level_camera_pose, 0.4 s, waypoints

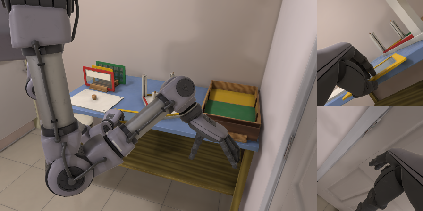R 171 448 549, 6 98 -19, 97 -11 -23, 96, tips 15 -12 123, 26 105 124, 5 106 125, -16 106 122, -40 102 103. L -173 667 1093, 14 70 70, -14 71 -69, 11, tips 15 -33 124, 21 -58 125, 5 -60 125, -12 -56 122, -30 -54 110. Base. Camera 673, 2 46 89, 100 -4 0
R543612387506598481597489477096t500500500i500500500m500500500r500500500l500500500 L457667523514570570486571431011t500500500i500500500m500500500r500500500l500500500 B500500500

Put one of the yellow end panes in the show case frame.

L457661524512575564485566426000t502480493i499511496m500507497r500502499
